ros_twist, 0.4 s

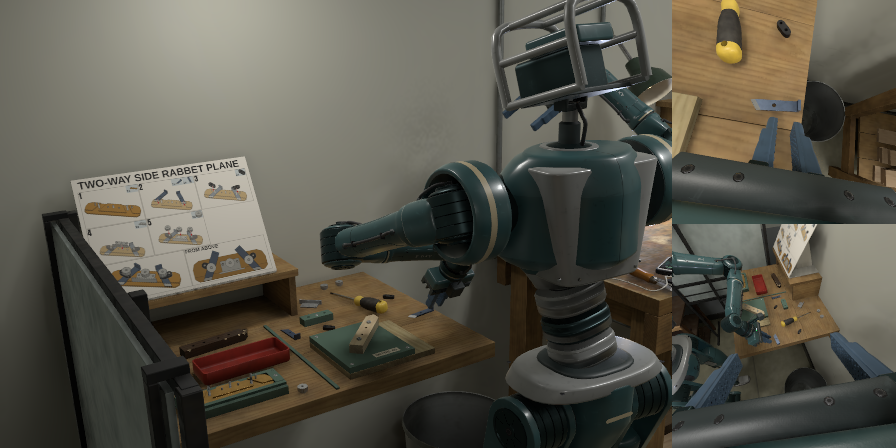R 466 -248 456, 14 80 -58, 99 -7 14, 110. L 427 35 43, 57 2 -82, 4 -100 0, 18. Base. Camera -957 913 714, 88 -40 -27, -42 -90 -5

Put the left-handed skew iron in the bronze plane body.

right_twist: {linear: {x: 0.000, y: 0.000, z: 0.000}, angular: {x: 0.00, y: 0.00, z: 0.00}}
right_gripper: {position: 0.110}
left_twist: {linear: {x: 0.001, y: -0.057, z: 0.050}, angular: {x: 0.02, y: -0.24, z: 0.35}}
left_gripper: {position: 0.018}
cmd_vel: {linear: {x: 0.000, y: 0.000}, angular: {z: 0.000}}
